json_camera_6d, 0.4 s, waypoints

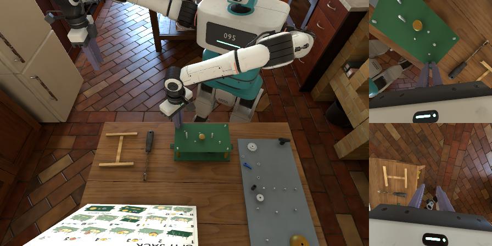R -355 -246 823, 3 56 83, 2 -83 56, 40. L -25 4 854, 3 56 83, -69 62 -39, 9. Base. Camera 812, -3 -56 -83
{"right": {"position": [-0.355, -0.246, 0.823], "rotation": [-0.999, 0.001, 0.039, 0.020, -0.829, 0.559], "gripper": 0.040}, "left": {"position": [-0.025, 0.004, 0.854], "rotation": [0.728, 0.555, -0.403, -0.685, 0.615, -0.390], "gripper": 0.009}, "base": [0.000, 0.000, 0.000]}

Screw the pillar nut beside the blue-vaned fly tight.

{"right": {"position": [-0.355, -0.246, 0.823], "rotation": [-0.999, 0.001, 0.038, 0.020, -0.829, 0.559], "gripper": 0.040}, "left": {"position": [-0.025, 0.004, 0.855], "rotation": [0.224, 0.803, -0.552, -0.974, 0.203, -0.100], "gripper": 0.000}, "base": [0.000, 0.000, 0.000]}
